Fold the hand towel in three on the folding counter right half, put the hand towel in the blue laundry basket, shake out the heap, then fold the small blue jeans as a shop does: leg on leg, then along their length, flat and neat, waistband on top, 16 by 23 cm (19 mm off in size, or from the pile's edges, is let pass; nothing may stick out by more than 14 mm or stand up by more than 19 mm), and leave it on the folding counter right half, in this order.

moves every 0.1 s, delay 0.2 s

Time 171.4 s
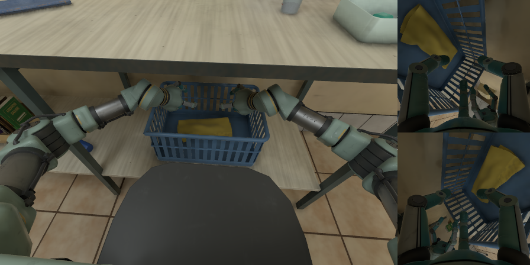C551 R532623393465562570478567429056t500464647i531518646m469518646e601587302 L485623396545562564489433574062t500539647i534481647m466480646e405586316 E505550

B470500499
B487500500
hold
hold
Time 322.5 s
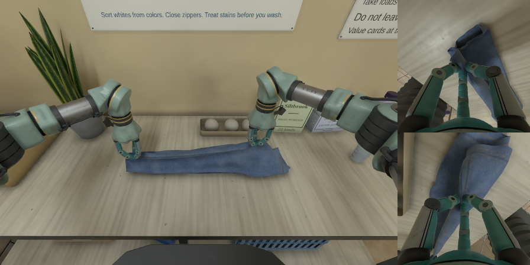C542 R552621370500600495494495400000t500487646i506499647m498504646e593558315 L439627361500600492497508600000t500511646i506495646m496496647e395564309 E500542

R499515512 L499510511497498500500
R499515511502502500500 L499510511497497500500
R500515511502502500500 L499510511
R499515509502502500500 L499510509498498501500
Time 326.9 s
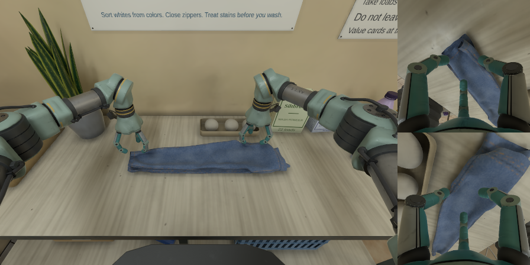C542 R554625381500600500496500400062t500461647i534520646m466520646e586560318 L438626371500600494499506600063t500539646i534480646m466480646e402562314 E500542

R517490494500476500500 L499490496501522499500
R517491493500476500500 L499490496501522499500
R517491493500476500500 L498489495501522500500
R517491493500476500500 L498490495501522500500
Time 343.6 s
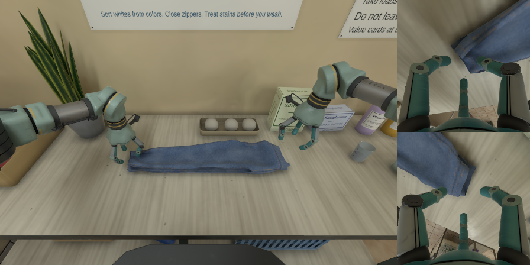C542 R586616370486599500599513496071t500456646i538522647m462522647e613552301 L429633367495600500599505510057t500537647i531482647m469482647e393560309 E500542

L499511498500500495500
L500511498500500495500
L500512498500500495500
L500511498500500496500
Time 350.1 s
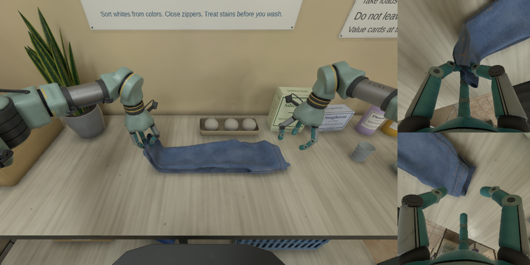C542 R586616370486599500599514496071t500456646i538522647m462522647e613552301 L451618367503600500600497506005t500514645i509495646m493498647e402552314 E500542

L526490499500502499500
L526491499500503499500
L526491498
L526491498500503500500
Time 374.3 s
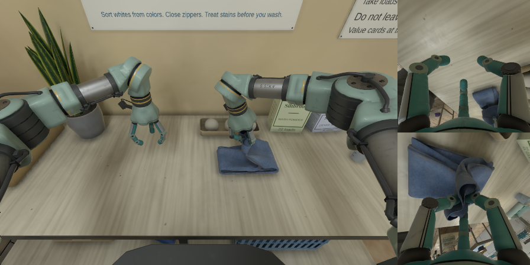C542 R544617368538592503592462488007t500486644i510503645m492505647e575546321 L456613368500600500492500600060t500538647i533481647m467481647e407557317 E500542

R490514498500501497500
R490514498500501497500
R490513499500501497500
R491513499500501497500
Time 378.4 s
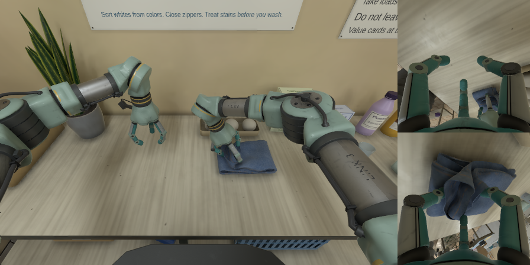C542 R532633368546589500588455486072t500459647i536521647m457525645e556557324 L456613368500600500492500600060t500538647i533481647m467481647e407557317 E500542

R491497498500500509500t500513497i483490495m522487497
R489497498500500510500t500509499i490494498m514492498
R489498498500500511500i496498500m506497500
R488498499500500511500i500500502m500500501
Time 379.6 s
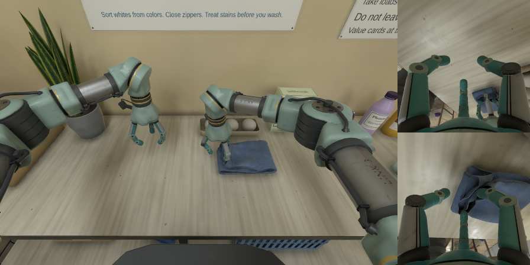C542 R520632368514599500598486486061t500461646i533520647m467520647e565561323 L456613368500600500492500600060t500538647i533481647m467481647e407557317 E500542

R487498499500501506500
R487498499500500506500
R487499498500500506500
R488498498500500506500
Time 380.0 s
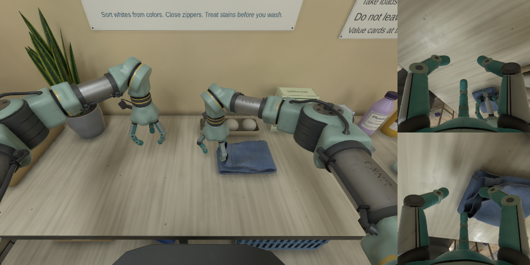C542 R516632369507600500599493486065t500459646i536521647m465521647e566563323 L456613368500600500492500600060t500538647i533481647m467481647e407557317 E500542

R492491498
R496483499500500503500
R499477499
R502474499
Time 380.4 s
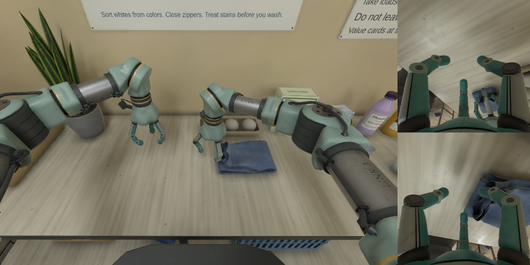C542 R512631368501600500599499486065t500459646i536521647m465521647e565564323 L456613368500600500492500600060t500538647i533481647m467481647e407557317 E500542

R513471497
R527468497
R538467497
R542466497
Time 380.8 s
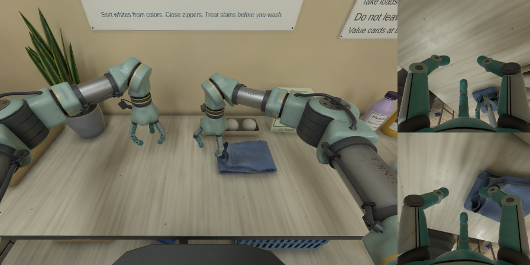C542 R513623368500600500599500486065t500459646i536521647m465521647e567560323 L456613368500600500492500600060t500538647i533481647m467481647e407557317 E500542

R543466496
R543465496e532482490
R543465497
R540467497
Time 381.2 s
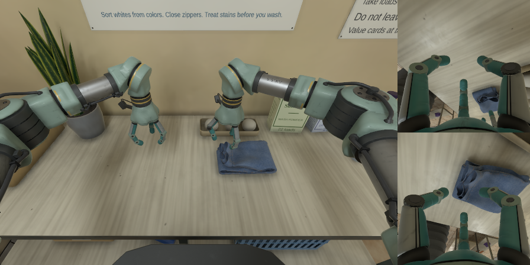C542 R526612368500600500599500486065t500459646i536521647m465521647e577553321 L456613368500600500492500600060t500538647i533481647m467481647e407557317 E500542

R529475498
hold
R506494498
hold
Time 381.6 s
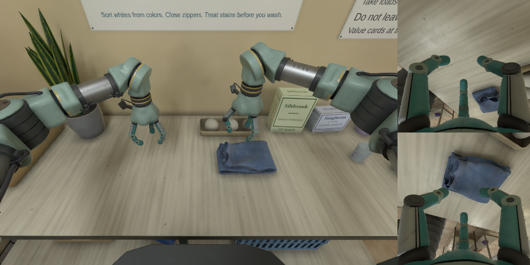C542 R538603367500600500599500486065t500459646i536521647m465521647e587547317 L456613368500600500492500600060t500538647i533481647m467481647e407557317 E500542

hold
R495507499501499501500t500496500i503502500m496502500
R490516499501497501500t500487500i511506500m489506500
R486523499500496502500t500485500i513507500m487507500
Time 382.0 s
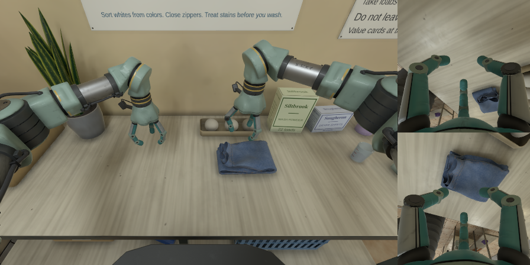C542 R538603367500600500599500486066t500459646i536521647m465521647e588546317 L456613368500600500492500600060t500538647i533481647m467481647e407557317 E500542

R484525499500495502500
R484526499500495503500
R484526499500495503500i502501500
R484526499501495503500
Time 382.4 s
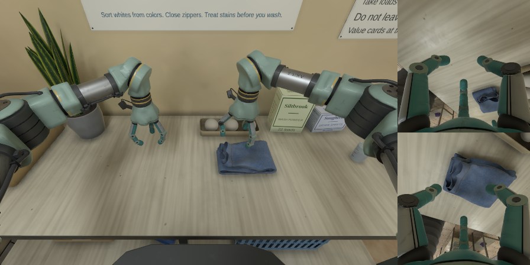C542 R534610367498600500600502490093t500445646i547527647m453527647e586550318 L456613368500600500492500600060t500538647i533481647m467481647e407557317 E500542

R484526499501495503500
R484526499501495503500
R484525499500495502500
R487521499500496502500
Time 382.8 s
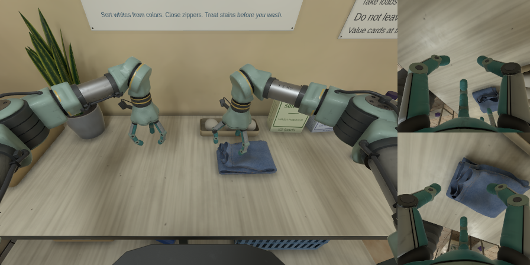C542 R529619368495600500600505496095t500444646i549528647m452528647e584556319 L456613368500600500492500600060t500538647i533481647m467481647e407557317 E500542

R491516498
R495513498
R496510498
R497510499
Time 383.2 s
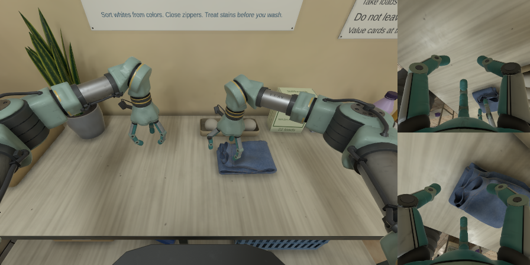C542 R525626368493600500600507500095t500444646i549528647m452528647e581561320 L456613368500600500492500600060t500538647i533481647m467481647e407557317 E500542

R497510499
R496510499
R496510499
R496509498
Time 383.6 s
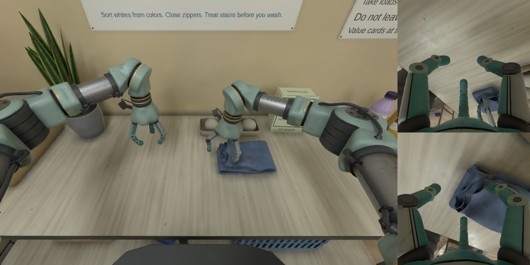C542 R524629368493600500600507500095t500444646i549528647m452528647e580564320 L456613368500600500492500600060t500538647i533481647m467481647e407557317 E500542

R497508498
R497507498
R497506499
R497506499
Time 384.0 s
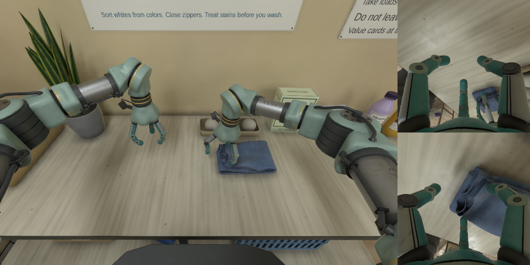C542 R522632368493600500600507500096t500444646i549528647m452528647e579566320 L456613368500600500492500600060t500538647i533481647m467481647e407557317 E500542

R497506499
R497506499
R497506498
R497506498
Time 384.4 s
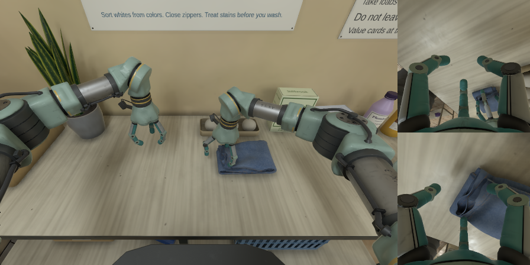C542 R521635368493600500600507500096t500444646i549528647m452528647e577567320 L456613368500600500492500600060t500538647i533481647m467481647e407557317 E500542

R498505498
R499505499
R499504499
R499504499
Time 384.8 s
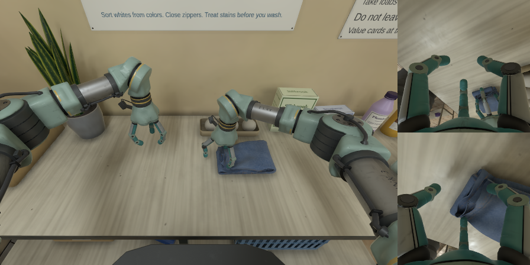C542 R520637368493600500600507500096t500444646i549528647m451528647e576569320 L456613368500600500492500600060t500538647i533481647m467481647e407557317 E500542

R499504499m500499499
hold
hold
hold
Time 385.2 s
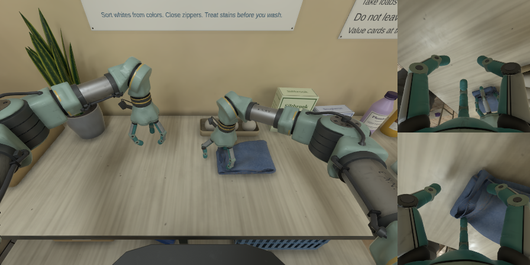C542 R520638368493600500600507500097t500444646i549528647m451529646e576569320 L456613368500600500492500600060t500538647i533481647m467481647e407557317 E500542

R500500498m501499501
hold
hold
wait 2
Ri499499500m502498500
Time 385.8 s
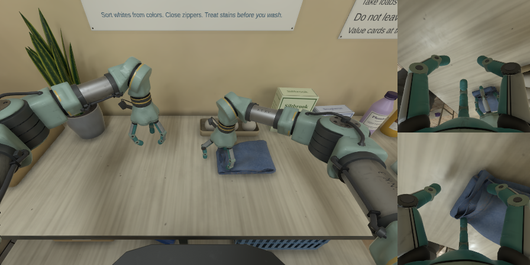C542 R520639368493600500600507500096t500444646i548528646m451528646e576570320 L456613369500600500492500600060t500538647i533481647m467481647e407557317 E500542

hold
R500500499
hold
R500501499
R499501499
R499502499
R499501499500500500500m502499501
Ri500499500
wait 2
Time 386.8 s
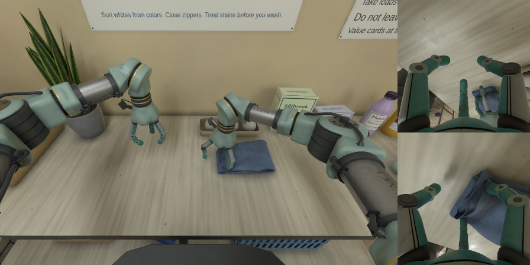C542 R520639368493600500600507500096t500444646i548528646m451528647e575570320 L456613369500600500492500600060t500538647i533481647m467481647e407557317 E500542

R499500498t500493500i507502500m495502500
R498500498t500489500i512505500m489506500
R497500499i513506500m488506500
R497500499t500494500i511506500m490506499
R497500499m493504499
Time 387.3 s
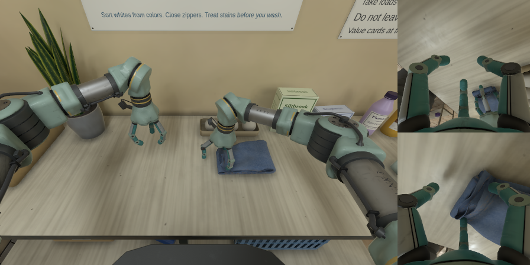C542 R520639368494600500600506500106t500438647i553530646m448530647e575570320 L456613369500600500492500600060t500538647i533481647m467481647e407557317 E500542

R497499499
R497499499
R497498499i499500500m501500500
Ri498499500m502499500
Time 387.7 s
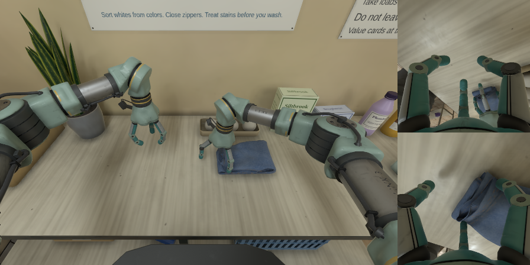C542 R519640368493600500600507500126t500433647i564536646m437536646e574570320 L456613368500600500492500600060t500538647i533481647m467481647e407557317 E500542

Ri497498500m503498500
R499499499i496498500m503498500
Ri496497500m503498500
Ri496497500m503498500
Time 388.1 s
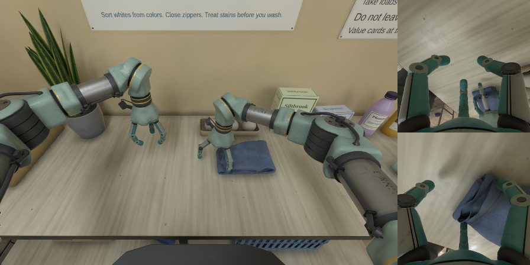C542 R518639368493600500600507500125t500432647i563536646m438536646e573570321 L456613368500600500492500600060t500538647i533481647m467481647e407557317 E500542

Ri496497500m503498500
Ri496498501
Ri497498501m503499501
Ri497498501m502499501
hold
R501497498
R501493498
R501489498
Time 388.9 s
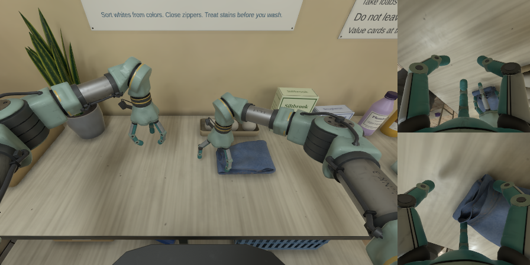C542 R517639368493600500600507500119t500433647i559534646m442534647e573570321 L456613368500600500492500600060t500538647i533481647m467481647e407557317 E500542

R500486499
R500485499i498499501e498497501
R500485499m500500499
R503483498i501501500m499500500
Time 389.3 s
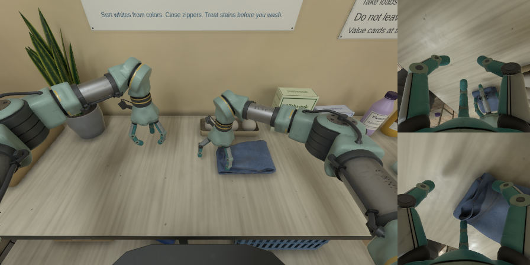C542 R518637368493600500600507500117t500433647i557533647m442533647e574569321 L456613368500600500492500600060t500538647i533481647m467481647e407557317 E500542

R509476498m499501500
R514470497
R518466497
R519465497
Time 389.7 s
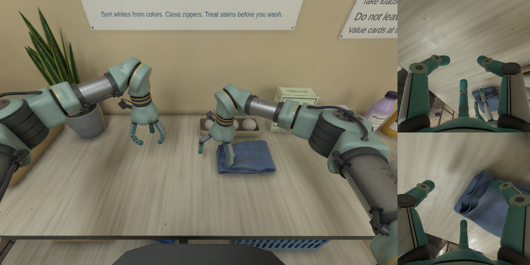C542 R519631368493600500600507500118t500433647i557533647m442534647e575566321 L456613368500600500492500600060t500538647i533481647m467481647e407557317 E500542

R519465497
R515470498
R510481498
R504490498
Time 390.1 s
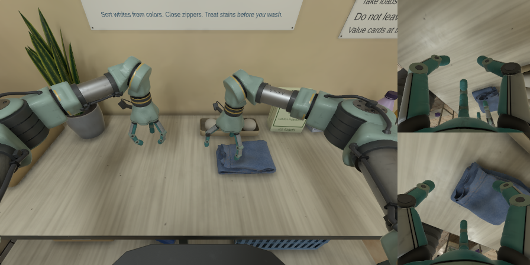C542 R525620367493600500600507500118t500433647i558533647m442534647e581559320 L456613368500600500492500600060t500538647i533481647m467481647e407557317 E500542

hold
hold
hold
R499503498t500505500i497498500m503498500
R498506498t500513500i490494500m510494500
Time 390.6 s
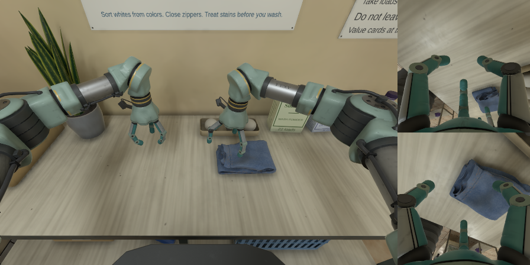C542 R526617367493600500600507500118t500433647i558533647m442534647e583556319 L456613368500600500492500600060t500538647i533481647m467481647e407557317 E500542

R496510497m510494500
R495511497i490494500m510494500
R495511497t500504500i490494500m510494500
R495511497t500503500i490494500m510494500
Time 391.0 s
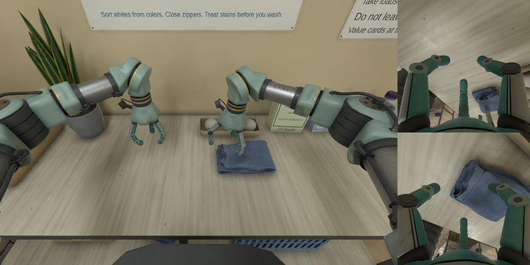C542 R525619367493600500600507500098t500444647i549528647m450529647e582557319 L456613368500600500492500600060t500538647i533481647m467481647e407557317 E500542

R496511497t500504500i490494500m510494500
R496511497t500507500i490494500m510494500
R496511497t500508500i491495500m510494500
R495511497t500511500i495498500m504497500
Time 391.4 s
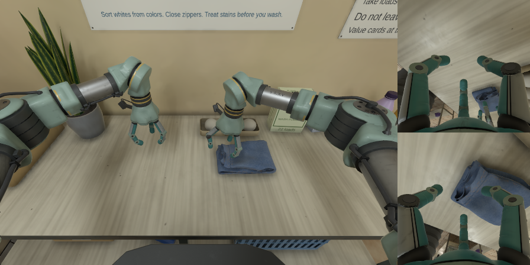C542 R524623366493600500600507500078t500448647i538522647m461523647e581560320 L456613368500600500492500600060t500538647i533481647m467481647e407557317 E500542

R495511497t500512500i496498500m504497500
R495511497t500502500i496498499m504498499
Rt500506499i488493497m513493497
Rt500502500i498499500m502499500
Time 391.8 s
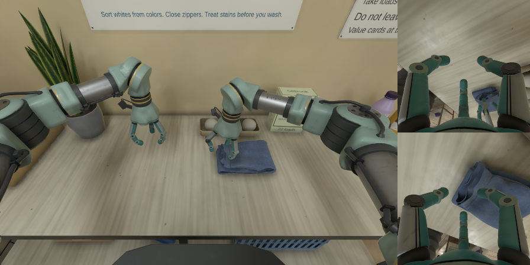C542 R522627366493600500600507500059t500461647i532519647m468518647e580562320 L456613368500600500492500600060t500538647i533481647m467481647e407557317 E500542

Rt500510498i492495498m507496498
Rt500502500i505503501m495503501
hold
Rt500498501
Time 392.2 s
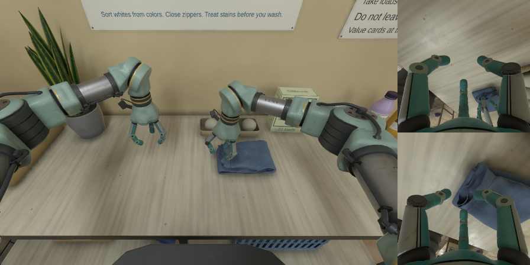C542 R521628366493600500600507500045t500466646i525514645m475514645e579564320 L456613368500600500492500600060t500538647i533481647m467481647e407557317 E500542

R500502498
R501507498
R501512498
R501515498
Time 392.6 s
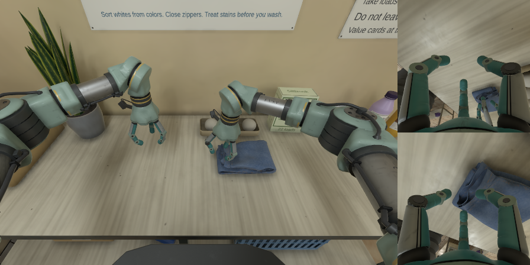C542 R521629366493600500600507500053t500465646i529517646m470517646e579564320 L456613368500600500492500600060t500538647i533481647m467481647e407557317 E500542

R501516497
R501516497
R501516497
R502516498
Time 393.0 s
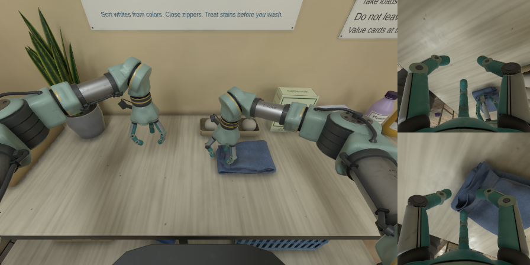C542 R522634365493600500600507500053t500465646i530517646m470517646e579567320 L456613368500600500492500600060t500538647i533481647m467481647e407557317 E500542

R501514498
hold
Ri501501501m499501501
R501502498
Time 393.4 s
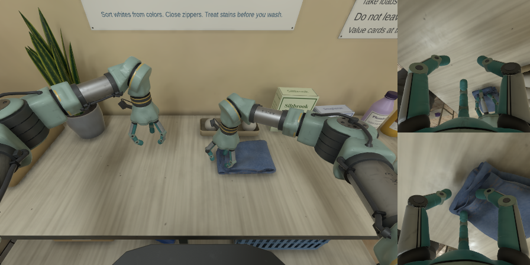C542 R522639365493600500600507500052t500465646i530517646m471517646e579570319 L456613368500600500492500600060t500538647i533481647m467481647e407557317 E500542

hold
Ri502501501m498501501
hold
Ri502502501
Rm498502501
hold
R501500499
R501494499
R501486499i502503501
R501480498m498502501
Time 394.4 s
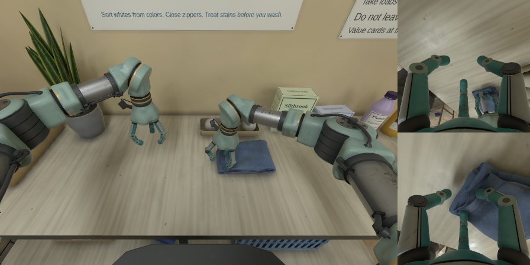C542 R522639365493600500600507500053t500465646i530517646m470517647e579570319 L456613369500600500492500600060t500538647i533481647m467481647e407557317 E500542

R501476499i502502501
R501475498
R500475498i500499500m500499499e500489501
R500481498i499498499m501499499e497494502
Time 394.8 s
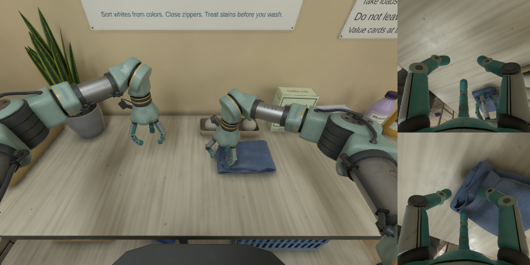C542 R522633365493600500600507500056t500465647i532519647m469519648e580567319 L456613368500600500492500600060t500538647i533481647m467481647e407557317 E500542

hold
hold
R500498499i499500500
hold
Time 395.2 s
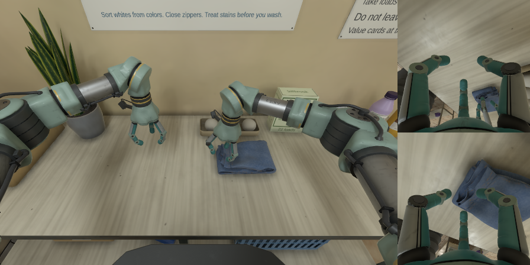C542 R522628365493600500600507500055t500465647i531518647m469518647e580564320 L456613368500600500492500600060t500538647i533481647m467481647e407557317 E500542

hold
R516498497
R532497496500500499500
R547496495
R550496494500500499500
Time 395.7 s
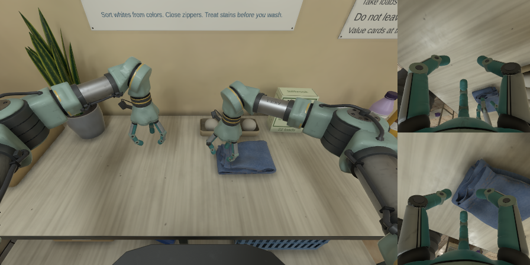C542 R524628365493600500600507500054t500465647i530518647m469518647e581564319 L456613368500600500492500600060t500538647i533481647m467481647e407557317 E500542

R545498494500500499500
R537501495
R531504496
R526504497
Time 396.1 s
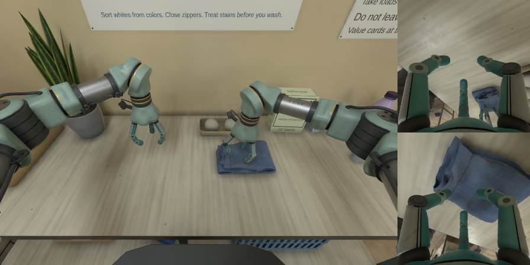C542 R538628363494600500600506500054t500465647i530518647m469518647e592563315 L456613368500600500492500600060t500538647i533481647m467481647e407557317 E500542

R519503497
hold
hold
hold
